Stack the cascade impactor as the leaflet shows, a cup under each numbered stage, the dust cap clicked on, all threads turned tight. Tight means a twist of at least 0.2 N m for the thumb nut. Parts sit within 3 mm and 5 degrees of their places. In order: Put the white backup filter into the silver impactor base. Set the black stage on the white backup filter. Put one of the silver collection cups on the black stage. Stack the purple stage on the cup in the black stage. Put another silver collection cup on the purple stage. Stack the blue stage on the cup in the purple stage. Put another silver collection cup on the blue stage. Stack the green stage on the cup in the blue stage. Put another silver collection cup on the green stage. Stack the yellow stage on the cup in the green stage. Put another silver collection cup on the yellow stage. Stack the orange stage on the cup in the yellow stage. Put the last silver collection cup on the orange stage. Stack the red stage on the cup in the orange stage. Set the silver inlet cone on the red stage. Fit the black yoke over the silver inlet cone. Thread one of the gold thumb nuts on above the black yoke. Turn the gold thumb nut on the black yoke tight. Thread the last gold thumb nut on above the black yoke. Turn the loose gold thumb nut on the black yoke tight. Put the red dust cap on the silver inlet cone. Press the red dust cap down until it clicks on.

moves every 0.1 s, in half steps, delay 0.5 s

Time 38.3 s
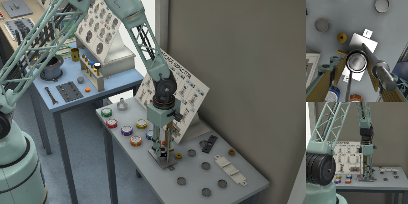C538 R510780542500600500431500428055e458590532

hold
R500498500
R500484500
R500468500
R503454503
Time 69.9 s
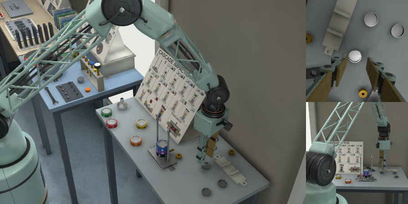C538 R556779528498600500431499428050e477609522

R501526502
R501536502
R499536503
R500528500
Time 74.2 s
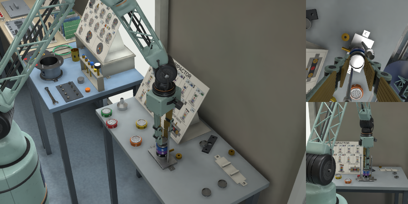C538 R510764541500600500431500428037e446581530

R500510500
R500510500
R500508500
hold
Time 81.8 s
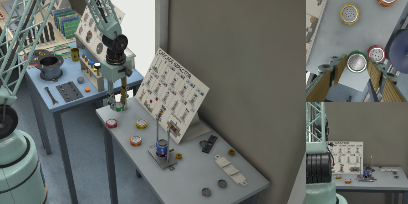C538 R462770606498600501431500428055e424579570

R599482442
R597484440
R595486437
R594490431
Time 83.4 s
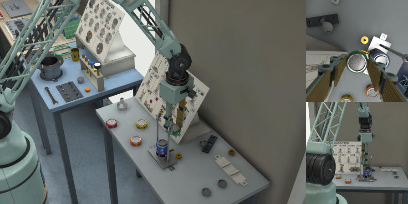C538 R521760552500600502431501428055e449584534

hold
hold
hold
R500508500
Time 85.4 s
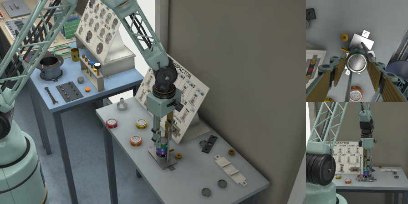C538 R510767541500600500431500428055e448582530

R500494500
R500480500
R503468497
R511464488
R523470478
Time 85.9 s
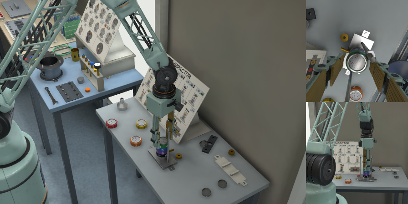C538 R510767541500600500431500428067e448582530

R534482466
R542498460500500500483
R547508456500500500500
R547512456
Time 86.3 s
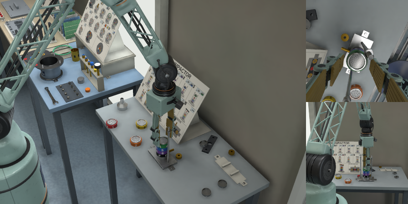C538 R510763541500600500431500428067e445580530

R544516455
R546522454
R550528453
R557534449
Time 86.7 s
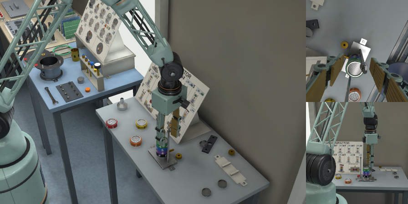C538 R518759534500600500431500428063e447581524

R562538437
R567538427
R569536418
R566534416
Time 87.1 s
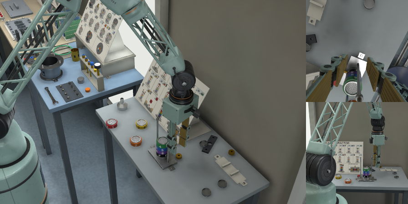C538 R526762525499600501431500428050e453585520

R559532421
R548532433
R532530454
R517524474
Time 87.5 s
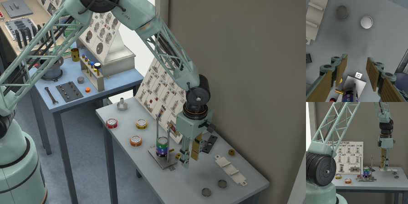C538 R541771510499600501431500428050e467597510

R507514489
hold
hold
hold
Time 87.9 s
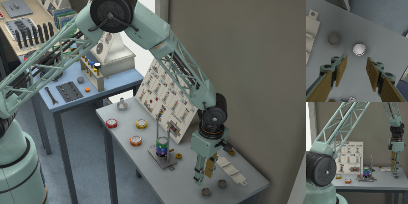C538 R552777495499600501431500428050e475606501

R501512502
R501524502
R501536502
R501536502
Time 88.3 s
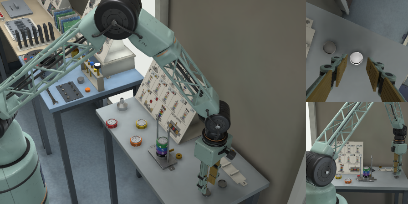C538 R553780493500600501431500428050e476607500

R501530502
R500520500
hold
R500504500
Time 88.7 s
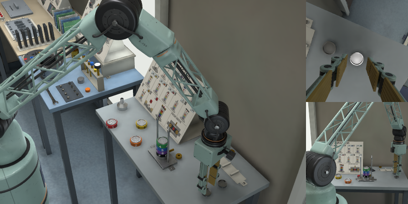C538 R554782493500600500431500428050e477608501

hold
R500500500500500500484
hold
hold
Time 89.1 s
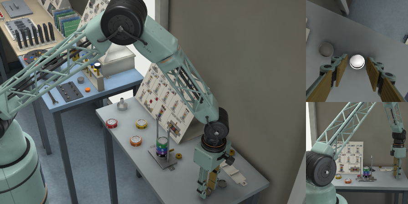C538 R554788493500600500431500428050e480612500

hold
hold
hold
R500500500500500500495
hold
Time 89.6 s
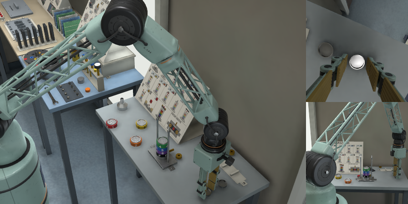C538 R554789493500600500431500428045e480612500

hold
R501486502
R498470507
R488452523
R482444543
R473442567
R469446583
R465456590
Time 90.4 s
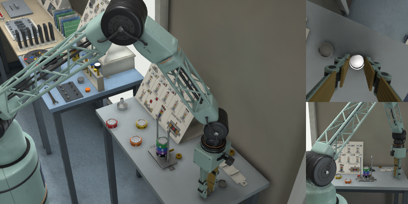C538 R554788493500600500431500428037e479612501

R469462594
R472468597
R473472601
R473474601
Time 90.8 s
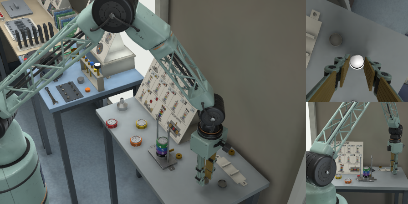C538 R550777502501600500431501428037e472603506

R468474598
R457474589
R442472575
R427472556
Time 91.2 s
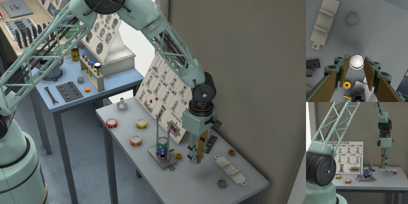C538 R544768521501600499431500428037e465595518

R421472535
R425478509
R430484484
R442494468
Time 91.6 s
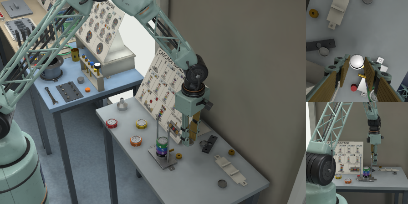C538 R537763541501600499431500428037e458590530

R452504461
R470516465
R482520476
R492516488
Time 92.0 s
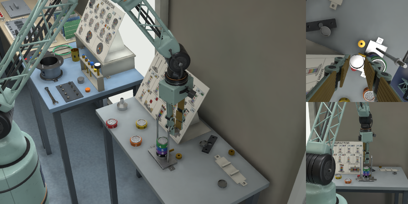C538 R521757550502600499431501428037e446582534

hold
hold
hold
R500506500
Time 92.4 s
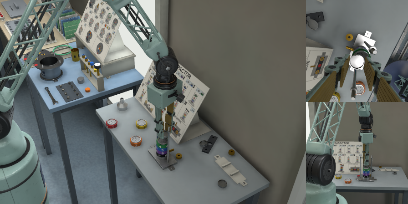C538 R511758543501600501431501428037e442578529

R500512500
R500514500
R500510500
R500510500
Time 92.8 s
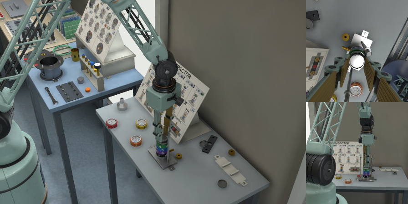C538 R510760542500600500431500428037e443579529

R500510500
hold
hold
R500502500500500500512
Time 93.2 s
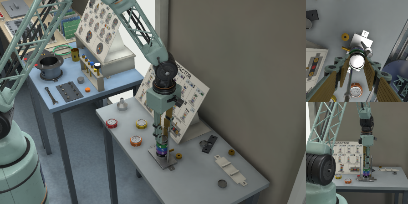C538 R510762542500600500431500428037e445580530

hold
hold
hold
R500498500
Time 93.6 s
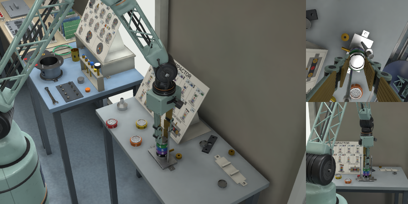C538 R510763542500600500431500428037e445581530

R498486501
R495474506
R484472517
R475480533500500500521
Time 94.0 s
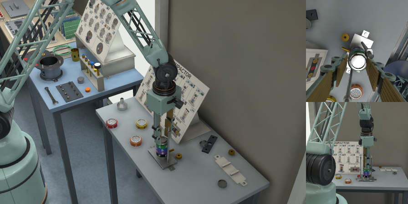C538 R510763542500600500431500428049e445581530

R466494546
R464506553
R467514556
R469518556
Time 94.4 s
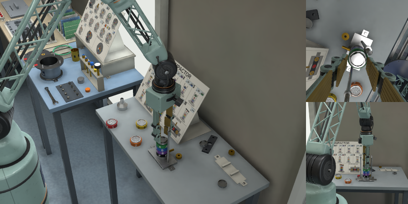C538 R509760542500600500431500428049e443579530

R474520556
R475524560
R471532568
R468538577
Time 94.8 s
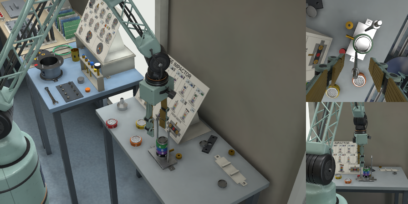C538 R503759552501600500431500428070e438577535

R465540589
R461540596
R463538595
R468536585
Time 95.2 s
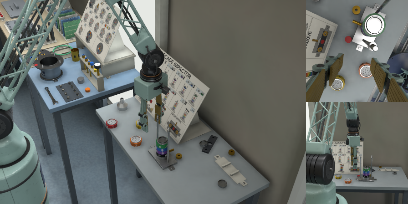C538 R497764565500600499431500428070e438578543

R477532560
R488530535
R496518514
R499506504
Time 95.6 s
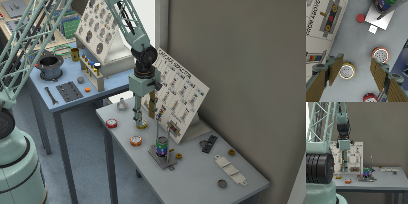C538 R489772583500600499431499428070e440583557

hold
hold
R500512500
R498524501
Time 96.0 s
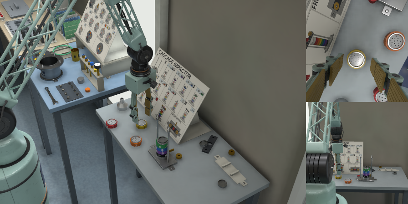C538 R485779595500600499431499428070e441588568

R498534501
R498534501
R500528500
R500518500
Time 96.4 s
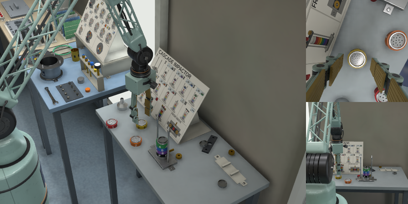C538 R485779595500600500431500428070e441588568

R499508498
hold
hold
R498500501500500500480
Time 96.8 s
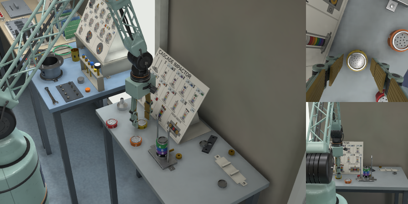C538 R485786595500600500431500428070e445592570

hold
R500500500
hold
hold
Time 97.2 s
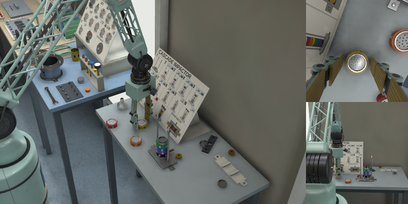C538 R485788595500600500431500428070e447594571

hold
R500500500500500500495
hold
hold
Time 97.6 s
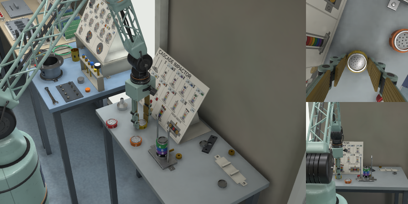C538 R485788595500600500431500428054e447594571

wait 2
R502484499
R505466496
R522448483
R542440468
R563438453
R576442447
R583450443
R585454442
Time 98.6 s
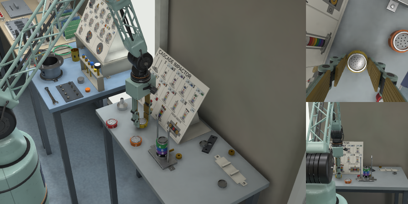C538 R486783594500600500431500428054e444590568

R584456440
R583460438
R575464431
R562468422
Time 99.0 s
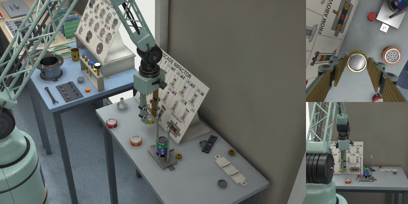C538 R499771584499600501431500428054e444585555

R536472415
R511478415
R481486420
R461492430
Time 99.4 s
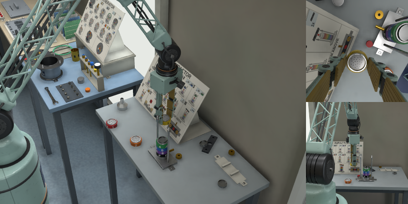C538 R514762573499600501431500428054e447585547

R449498445
R448506455
R458516471
R472520484
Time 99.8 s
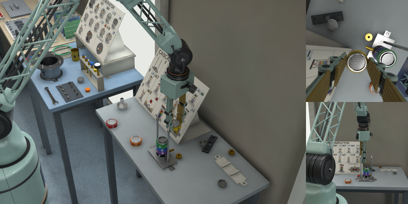C538 R523756556499600502431501428054e448583536

R486516494
hold
hold
hold
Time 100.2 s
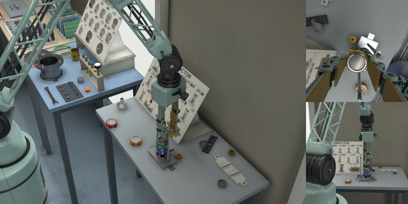C538 R513756543501600501431501428054e441578529

R500508500
R498514501
R500514500
R500510500
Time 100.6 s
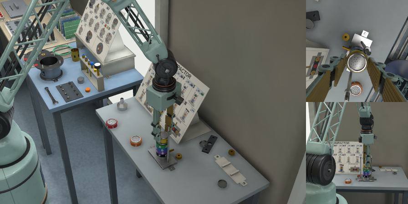C538 R510759542500600500431500428054e442578529

R500508500
R500508500
R500504500
hold
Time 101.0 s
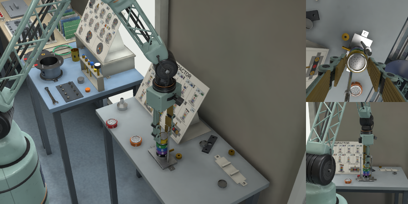C538 R510760542500600500431500428054e443579529

hold
R500502500500500500512
hold
hold
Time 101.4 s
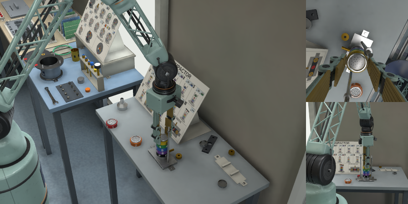C538 R510762542500600500431500428054e445580530

hold
R500492500
R500476500
R503462497
R512458490
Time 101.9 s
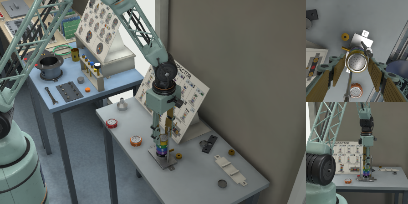C538 R510762542500600500431500428067e445580530

R524468478
R537482465
R544496461500500500483
R546506460
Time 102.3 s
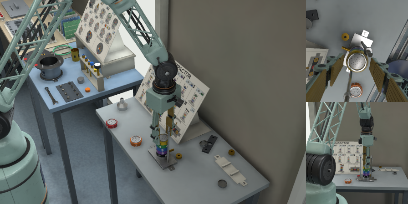C538 R510759542500600500431500428067e442578529

R546512460
R549514462
R554518464
R561522466
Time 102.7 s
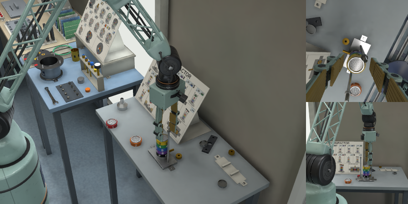C538 R514753537500600500431500428067e441577526

R571530467
R580538469
R585548465
R587550458
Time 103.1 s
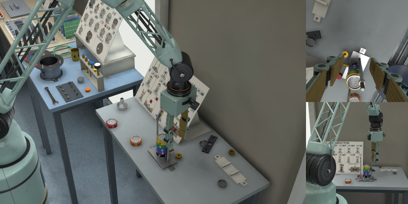C538 R526756528499600501431500428067e450583520

R588548454
R589544449
R585540450
R580538454
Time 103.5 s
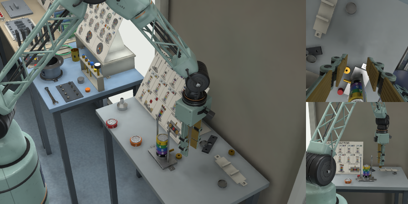C538 R541762521499600501431500428049e463594517

R562534464
R539530477
R519522488
hold
